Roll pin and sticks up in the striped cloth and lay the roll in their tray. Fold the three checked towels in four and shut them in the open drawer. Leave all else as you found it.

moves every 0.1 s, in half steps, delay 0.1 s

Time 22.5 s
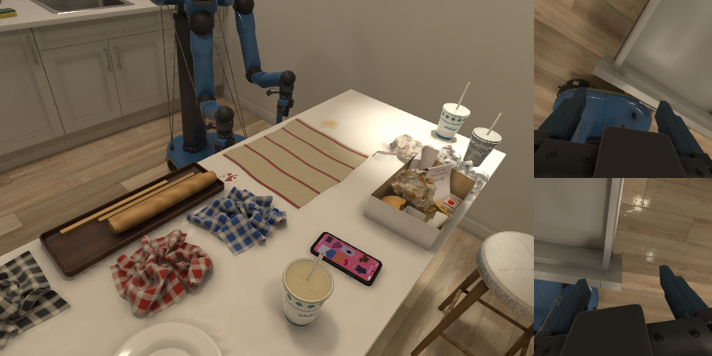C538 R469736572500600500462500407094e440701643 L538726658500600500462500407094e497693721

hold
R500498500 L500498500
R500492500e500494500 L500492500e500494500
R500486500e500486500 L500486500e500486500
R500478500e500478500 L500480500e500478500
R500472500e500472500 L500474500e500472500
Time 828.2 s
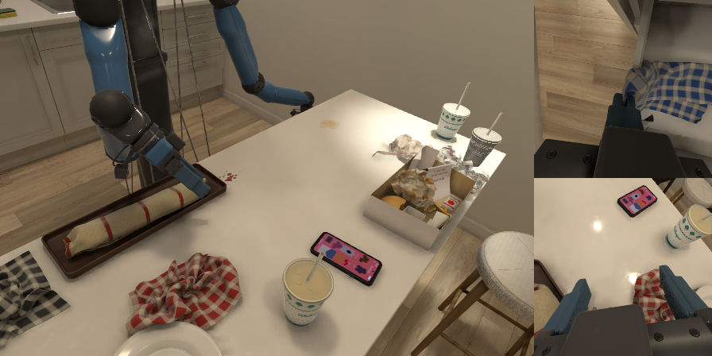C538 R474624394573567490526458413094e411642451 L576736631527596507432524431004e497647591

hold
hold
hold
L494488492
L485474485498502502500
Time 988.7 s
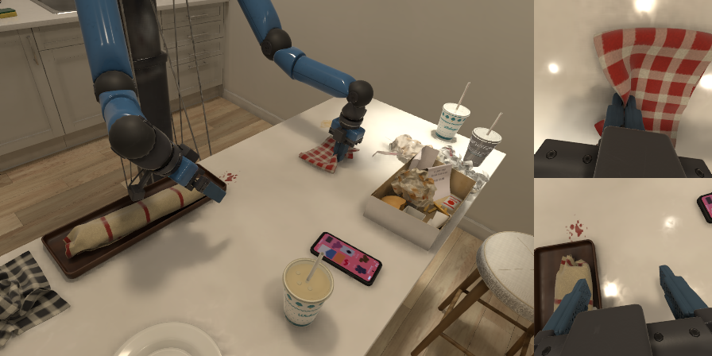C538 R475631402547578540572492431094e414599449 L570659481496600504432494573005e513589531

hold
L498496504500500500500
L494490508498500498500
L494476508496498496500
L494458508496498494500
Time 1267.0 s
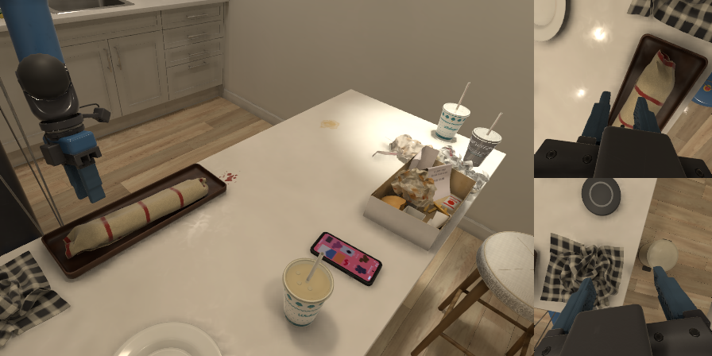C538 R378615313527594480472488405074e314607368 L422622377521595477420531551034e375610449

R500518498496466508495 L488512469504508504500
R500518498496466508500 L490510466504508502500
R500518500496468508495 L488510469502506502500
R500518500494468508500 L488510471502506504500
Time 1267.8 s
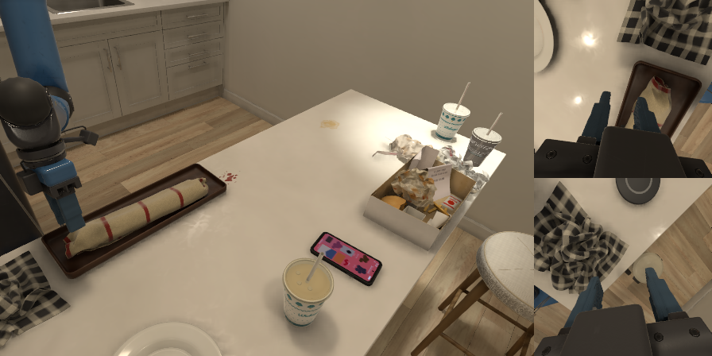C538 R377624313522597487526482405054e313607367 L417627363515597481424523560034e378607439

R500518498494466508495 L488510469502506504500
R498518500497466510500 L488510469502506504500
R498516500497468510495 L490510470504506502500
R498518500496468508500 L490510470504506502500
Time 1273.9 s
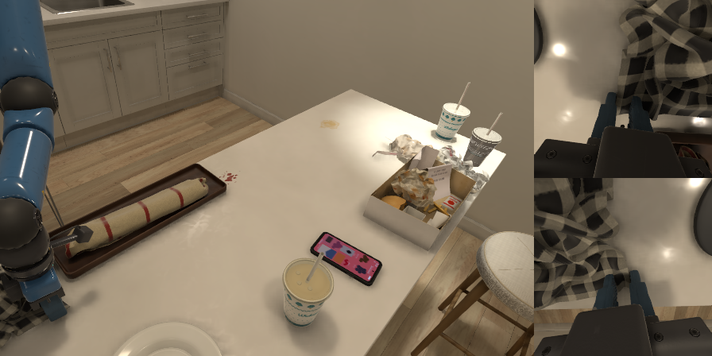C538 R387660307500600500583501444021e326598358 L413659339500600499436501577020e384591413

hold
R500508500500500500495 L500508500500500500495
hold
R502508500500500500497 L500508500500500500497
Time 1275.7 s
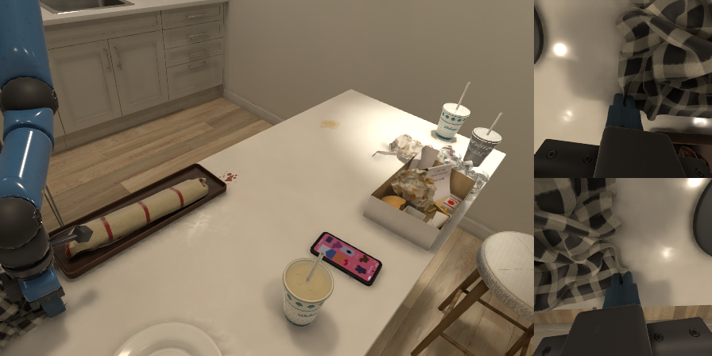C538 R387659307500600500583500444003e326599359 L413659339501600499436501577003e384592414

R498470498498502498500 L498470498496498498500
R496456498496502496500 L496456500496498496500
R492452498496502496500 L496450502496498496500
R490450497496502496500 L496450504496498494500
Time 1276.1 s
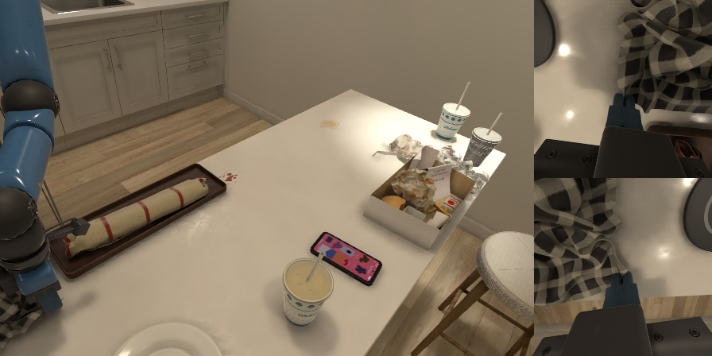C538 R387653307502600498582497443003e324600360 L412652339502600496435504576003e383594416

R488448495494504492500 L496450500494498492500
R485448491491504488500 L494450498491498490500
R481448489489504487500 L494448498489498489500
R475446489489504487500 L494444498489498489500
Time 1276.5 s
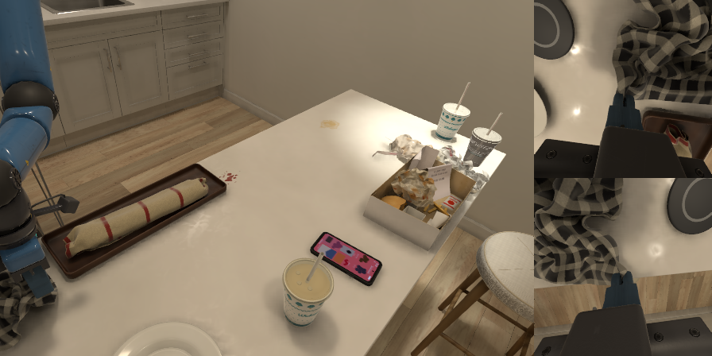C538 R384641305509599492580488442003e320603362 L411641339509599491434513574003e380597419

R471444488489504487500 L492442500489498489500
R471442484487506487500 L494442498487498489500
R473444481487506489500 L496444498487498489500
R477444479489504489500 L498446498489496489500
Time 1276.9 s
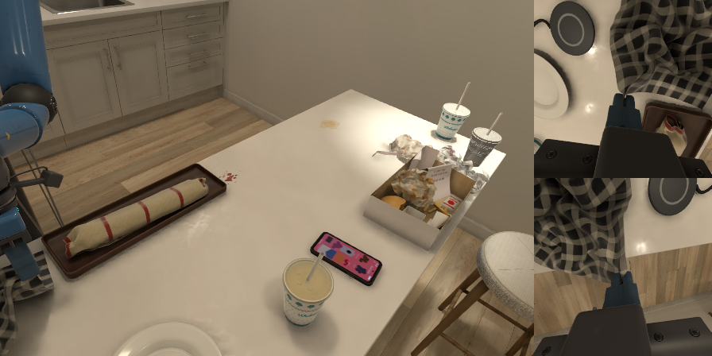C538 R377628302519597482576474440003e315605364 L410628339518597482435526571003e377599421

R479444475489504487500 L500444496489496489500
R479446473489504487500 L502444494487498489500
R479446473489504487500 L504444494487498489500
R478444471489504487500 L504446496487498489500
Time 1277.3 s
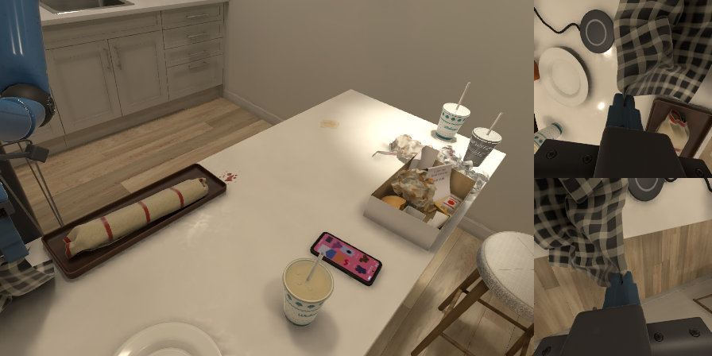C538 R373616296528592474571462441003e312605362 L410616338526593473436537567003e376599421

R478444471489504487500 L504446496487498489500
R479446473489502487500 L504446496487498489500
R481448477489502489500 L504446496487498489500
R485450479489504489500 L504450496489498489500
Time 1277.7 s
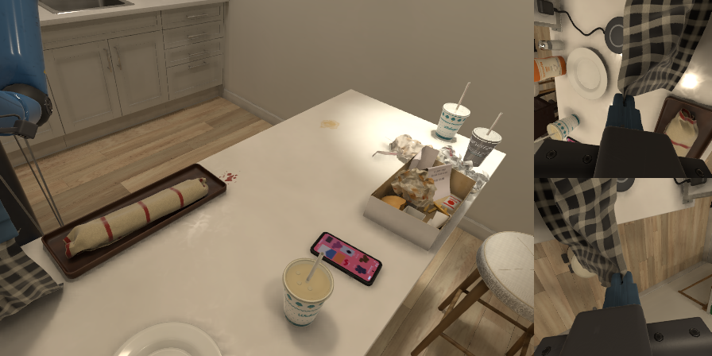C538 R368604290536587466565450443003e311605359 L411604337535587465439549562003e375599420

R487450479489504489500 L506452496489498489500
R489452481491502488500 L508452498489498489500
R491452480491502488500 L508452498489500491500
R491454480491502488500 L508452498489500491500
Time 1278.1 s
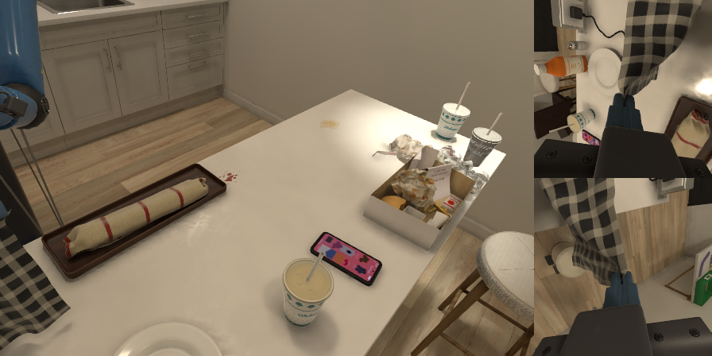C538 R365593286543580459559441445003e310604356 L412593336542581459442559557003e374598419

R493454482491502488500 L510454497489498491500
R497456484491502490500 L510456497489498491500
R497464486494502492500 L508464500492500492500
R499476490494500492500 L506476500494500494500
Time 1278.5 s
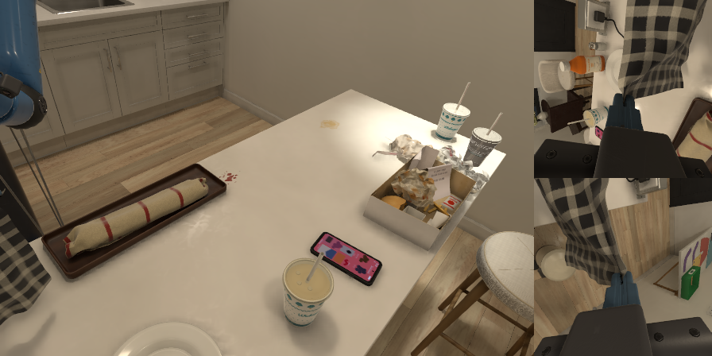C538 R364583282548574453553433449003e310602352 L414583336548574453446567551003e374597417

R500488496 L504488500
hold
hold
hold
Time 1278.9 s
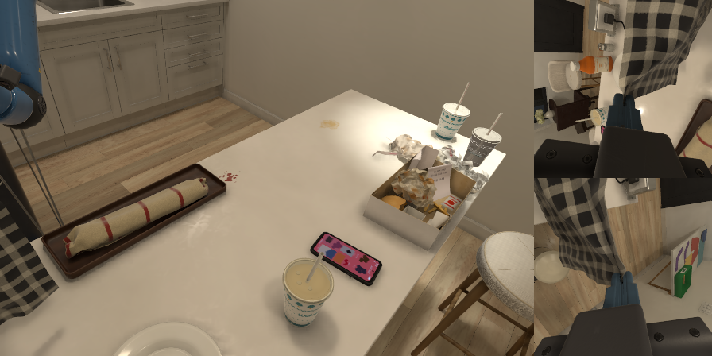C538 R364581281550572452552430450003e310602352 L415581335549573452447569550003e374596417

hold
hold
hold
hold
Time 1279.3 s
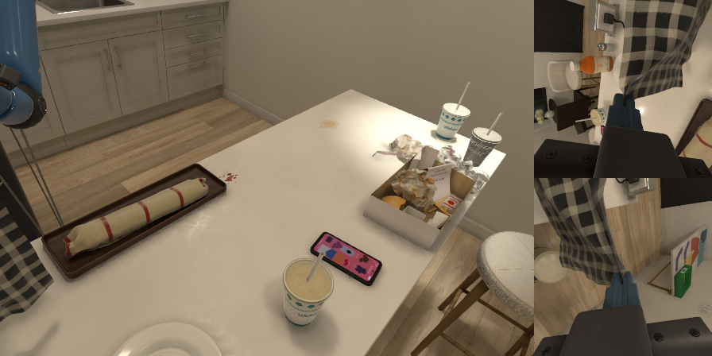C538 R364581281550572452552430450003e310602352 L415581335549573452447569550003e374596417

hold
R500498500
hold
hold
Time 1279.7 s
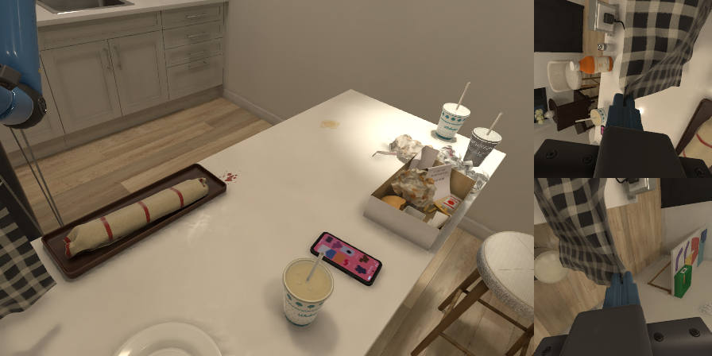C538 R364581281550572452552430450003e310602352 L415581335549573452447569550003e374596417

hold
hold
hold
hold
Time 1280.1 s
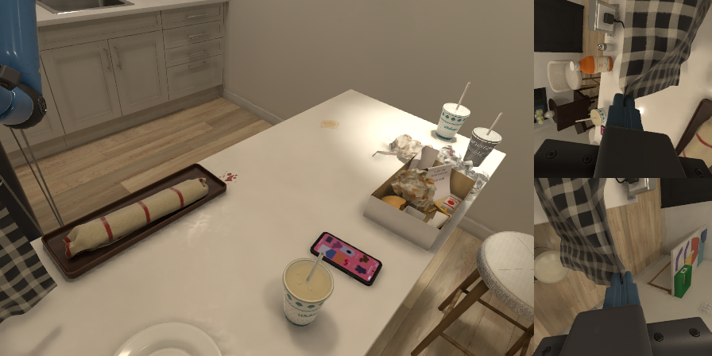C538 R364581281550572452552430450003e310602352 L415581335549573452447569550003e374596417

hold
hold
hold
hold
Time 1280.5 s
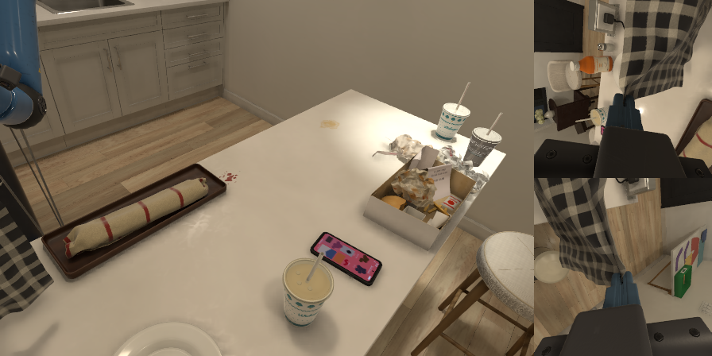C538 R364581281550572452552430450003e310602352 L415581335549573452447569550003e374596417

hold
hold
hold
R510498507 L512498507
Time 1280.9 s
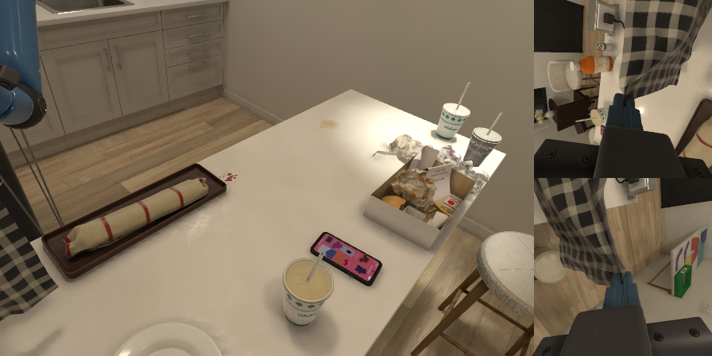C538 R364581281550572452552430450003e310602352 L415581335549573452447569550003e374596417

R525496515 L527496515
R539494524 L541496526
R548494529502500502500 L552496531
R552492531 L556494535
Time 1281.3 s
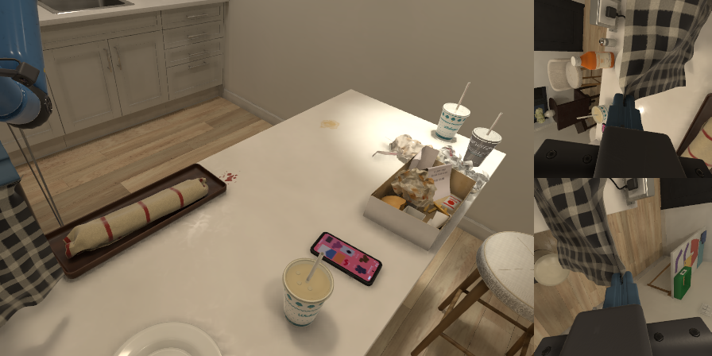C538 R371580285550572452552431450003e314601353 L423580340549573452447569550003e379597419

R554492531 L556494535
R552494531 L554494533
R550494531 L554496533
R550496533 L554496535
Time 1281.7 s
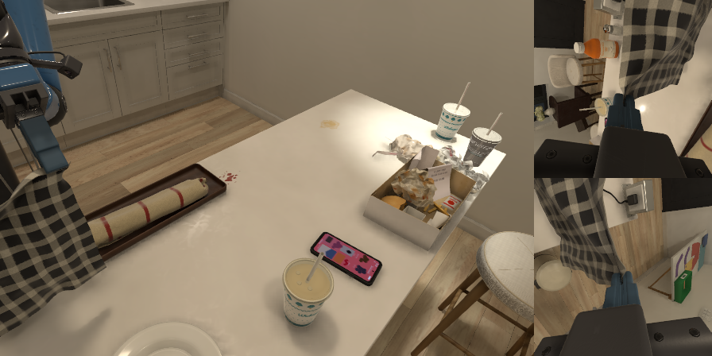C538 R383579292549573452552431449003e321600356 L435579348549573452447569550003e385598422

R550496533 L554496535
R552496533502500500500 L554498535
R552498533 L554498535
R550498535 L552498537
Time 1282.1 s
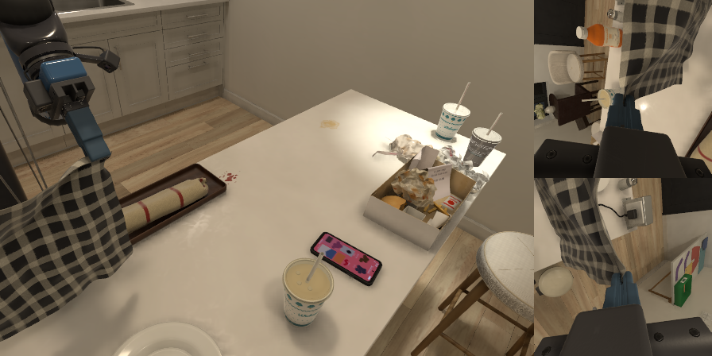C538 R393578299549573453552432449003e326599358 L446579354549573452447569550003e389598425

R550498535 L552498537
R550498535500500500500 L552500535
R550500535 L552500535502498500500
R550500535500500502500 L552498537
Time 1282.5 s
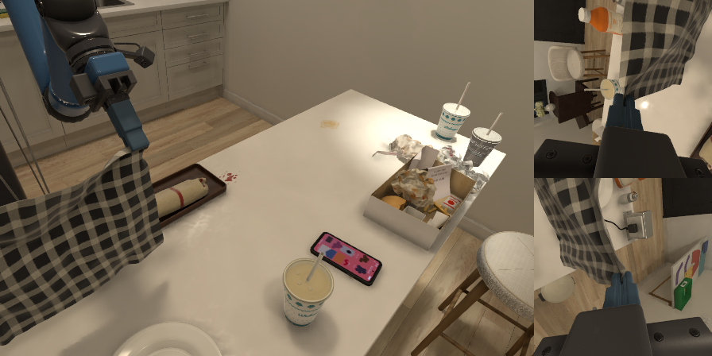C538 R406578307549573453552432449003e333596362 L459579363549573452447568550003e397597430

R550498535 L552498537
R552498535 L552500537
R552500535 L552500539
R550498537 L552500539500500500500
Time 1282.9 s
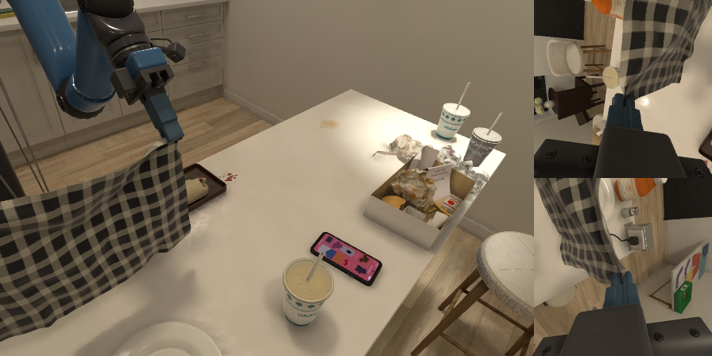C538 R416579314548574453553433448003e338594365 L469579371549573453447568551003e401597433

R548498537 L548500537
R538498530502500500500 L540498530500500500500
R527498521 L527498521
R513500509 L515500511
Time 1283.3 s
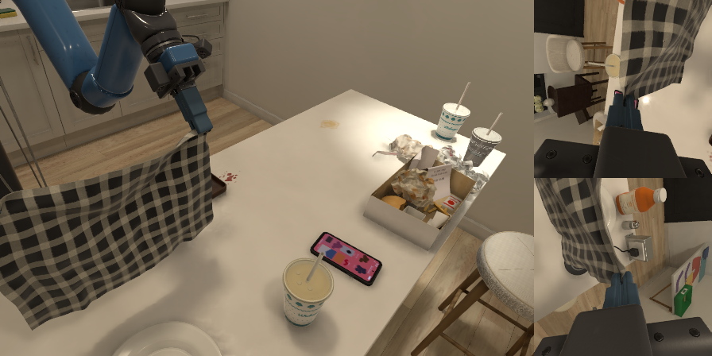C538 R426578322548574454553433448003e344591369 L480579378549573453447568551003e407595437

hold
R498498500 L498498500
hold
hold
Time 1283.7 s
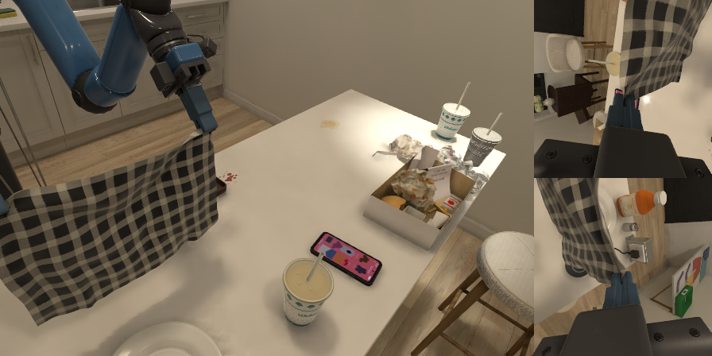C538 R426578322548574454553433448003e345591369 L480579379549573453447568551003e408595437

hold
hold
R500500500
B499503500
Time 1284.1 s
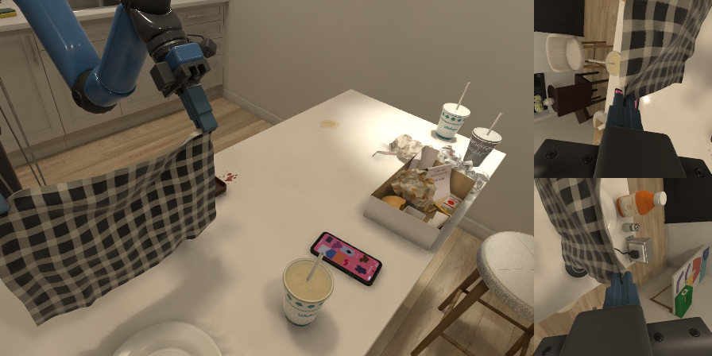C538 R426578322548574454553433448003e345591369 L480579379549573453447568551003e408595437

B498508500
B497512499
B497516499
B495521500
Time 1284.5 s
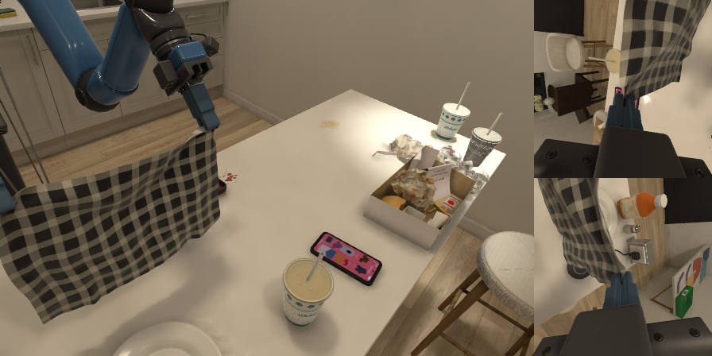C538 R428578325548574454553433448003e347591373 L482579382549573453447568551003e410595441

B494526500
B493529500
B493532500
B492536499
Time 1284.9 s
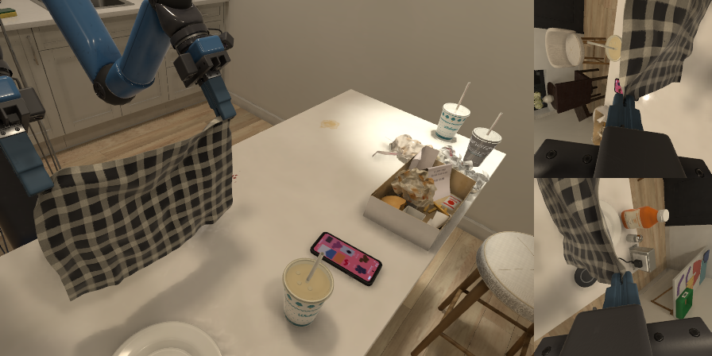C538 R434578335548574454553433448003e352591381 L488579392549573453447568551003e415595449

B491539499
B490542499
B490545500
B489548499
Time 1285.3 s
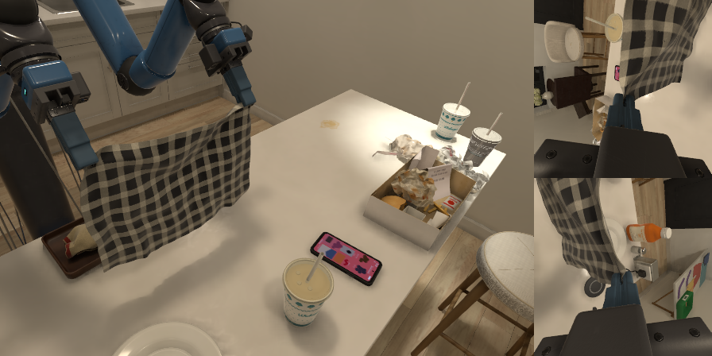C538 R445578353548574454553433448003e363591401 L499579410549573453447568551003e427595468

B488549499
B488551499
B488552500
B488553499
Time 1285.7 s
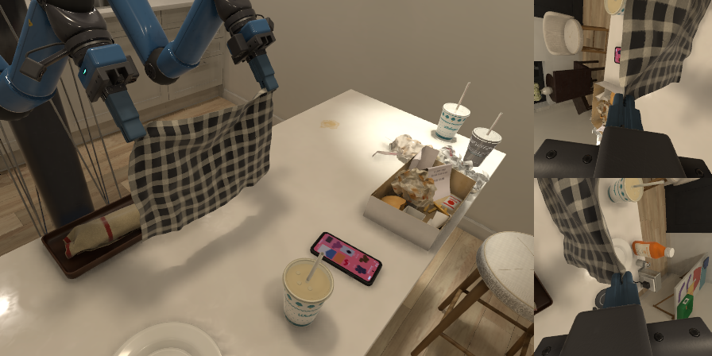C538 R456578373548574453553433448003e375591421 L510579429548573452447568551003e438595488

B488554499
B487555499
B487554499
B488553499
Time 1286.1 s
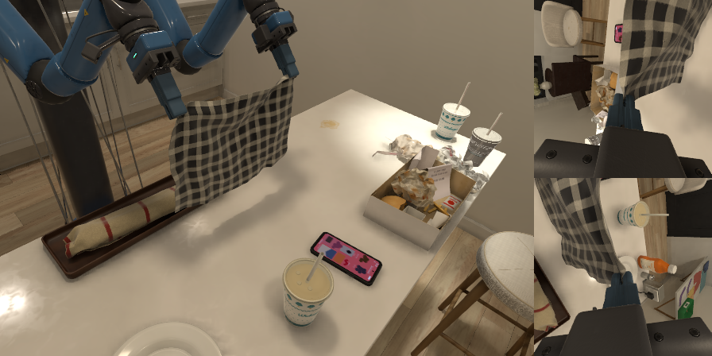C538 R469578393548574453553433447003e387591441 L523579450548573452447568551003e451595509

B488552500
B488551500
B488550499
B489548499
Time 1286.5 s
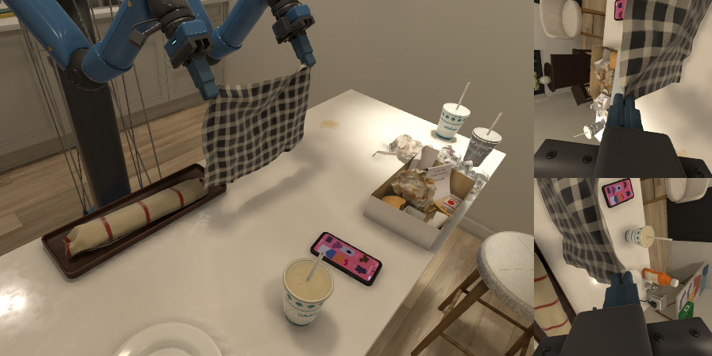C538 R481578413548574453553433447003e399591461 L535579470548573452447568551003e463595529

B490545499
B490542499
B490539499
B491537500
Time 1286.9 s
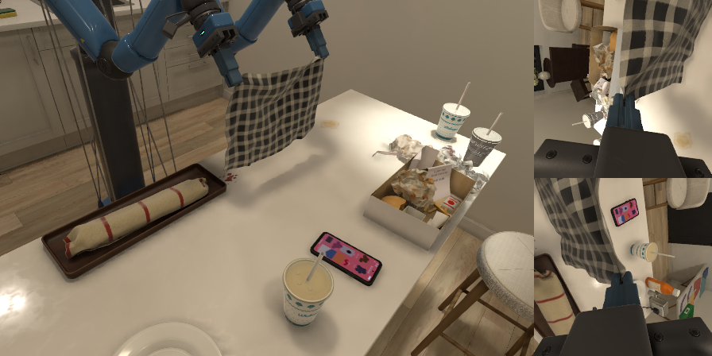C538 R491578430547574453552433447003e409591478 L545579486548573452448568551003e473595545

B493533500
B494529500
B494526500
B495522499
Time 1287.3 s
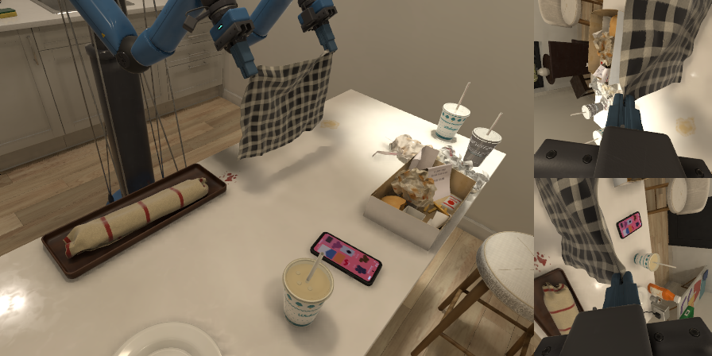C538 R498578442547574453552433447003e416591490 L552579498548573452448568551003e480595557

B496517499
B497512500
L496498496 B498508500
B499504500
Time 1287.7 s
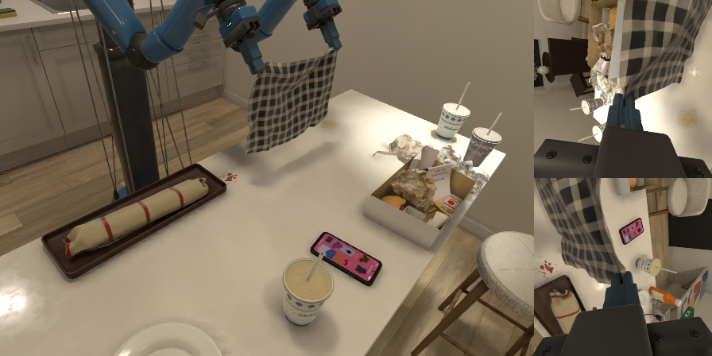C538 R501578447547574453552433447003e419591495 L555579503548573452448568551003e483595562

hold
hold
hold
hold
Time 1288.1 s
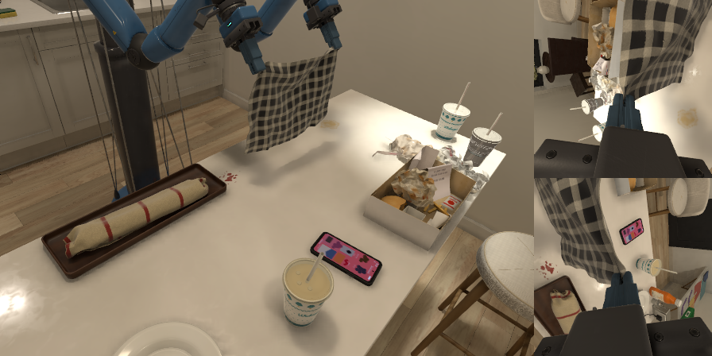C538 R500578446548574453552433447003e420591495 L555579502548573452448568552003e484595562

hold
hold
hold
hold
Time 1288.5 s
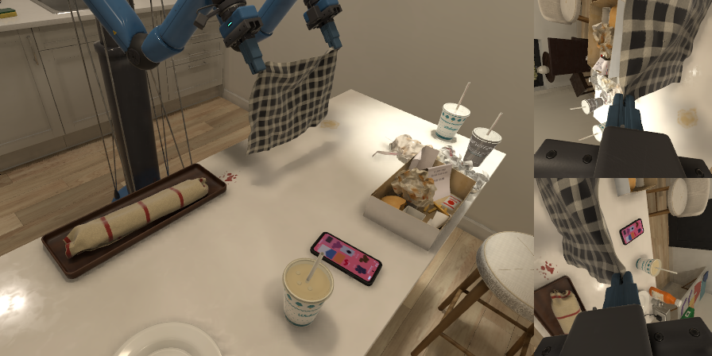C538 R501578447547574453552433447003e420591495 L555579503548573452448568551003e484595562

hold
hold
hold
hold
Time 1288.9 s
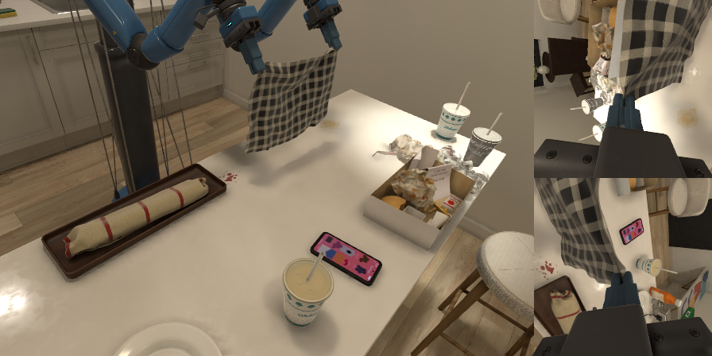C538 R501578447548574453552433447003e420591495 L555579503548573452448568551003e484595562

hold
hold
hold
R506510498 L504510498502500502500
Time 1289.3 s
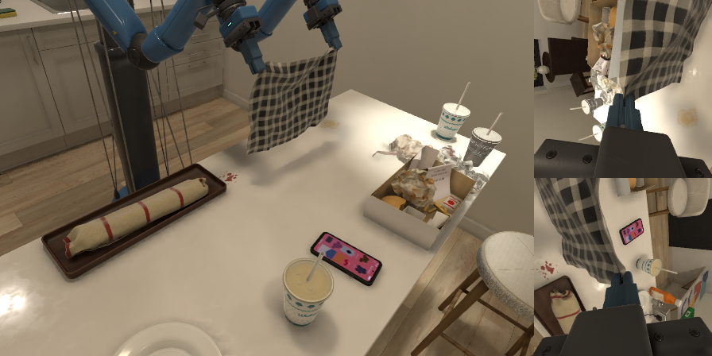C538 R501578447548574453552433447003e420591495 L555579503548573452448568551003e484595562

R512522495502498502500 L510522497
R518534493504498506500 L516532497504498504500
R522540491504498506500 L520540495506496506500
R520544493504498506500 L520540495506498508500
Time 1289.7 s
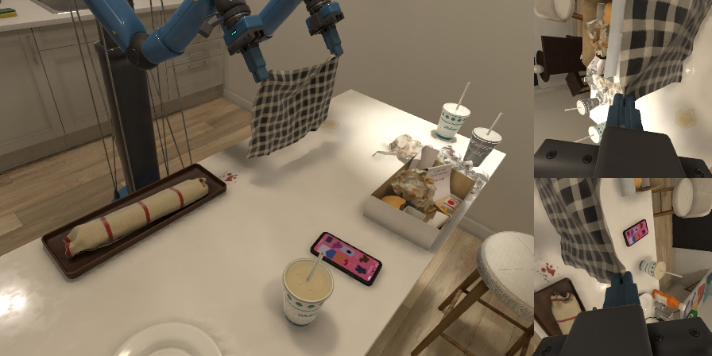C538 R504585445546577455555436446003e420590495 L559586502546577455445564553003e484595562

R516542495506498506500 L516540497506498508500
R514536497506498506500 L512536499506498506500
R512532499506500506500 L510532499506500506500
R508532502506500506500 L508530500506500508500
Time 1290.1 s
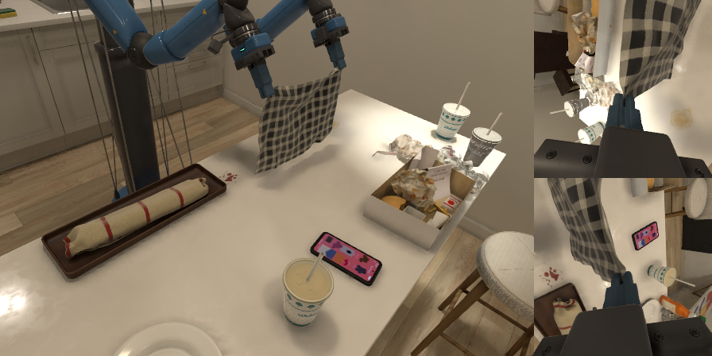C538 R508594444542581459559441444003e421589494 L562594501542581460441558556003e485594562

R506530502506500508500 L506530502506500508500
R502530502506500508500 L502530504508500506500
R496530506506500506500 L496530506506500506500
R483530515506500506500 L483530515506500508500
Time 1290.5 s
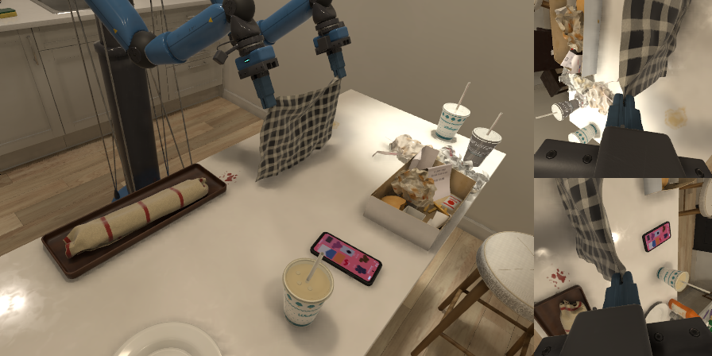C538 R508601445538585464561447441003e421589493 L562601502538585464438552559003e485594562

R473528525506500508500 L473528525506500508500
R468526532506500506500 L468524530506500506500
R466524532506500506500 L466524532506500506500
R466522532506500506500 L466524532506500506500
